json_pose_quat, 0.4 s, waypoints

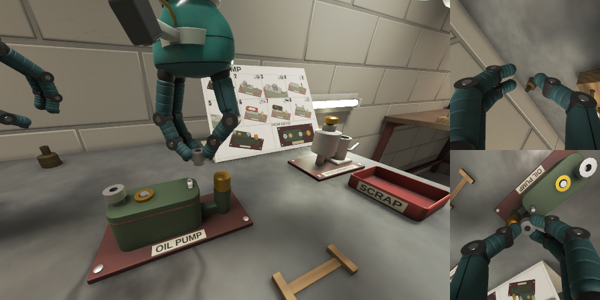R 387 30 946, -3 0 -100, 30 95 -1, 9, tips 0 -13 145, 12 14 147, -12 13 146. L 459 318 984, 55 10 -83, -81 32 -50, 23, tips 0 21 145, 12 -20 147, -12 -19 146. Base. Camera 198 -1 1023, 92 -1 -39, -2 -100 0
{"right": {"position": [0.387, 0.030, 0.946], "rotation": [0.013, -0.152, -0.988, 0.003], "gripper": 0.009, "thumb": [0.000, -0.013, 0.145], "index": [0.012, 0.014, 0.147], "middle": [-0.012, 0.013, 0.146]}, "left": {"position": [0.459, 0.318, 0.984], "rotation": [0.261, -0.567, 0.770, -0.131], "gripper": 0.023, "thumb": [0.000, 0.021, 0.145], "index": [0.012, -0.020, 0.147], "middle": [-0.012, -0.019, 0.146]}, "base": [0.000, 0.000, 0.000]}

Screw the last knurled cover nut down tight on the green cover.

{"right": {"position": [0.381, 0.045, 0.936], "rotation": [0.014, -0.130, -0.991, -0.001], "gripper": 0.000, "thumb": [0.000, 0.007, 0.135], "index": [0.012, -0.004, 0.139], "middle": [-0.012, -0.002, 0.139]}, "left": {"rotation": [0.262, -0.567, 0.770, -0.131], "gripper": 0.022, "index": [0.012, -0.019, 0.147], "middle": [-0.012, -0.018, 0.147]}}
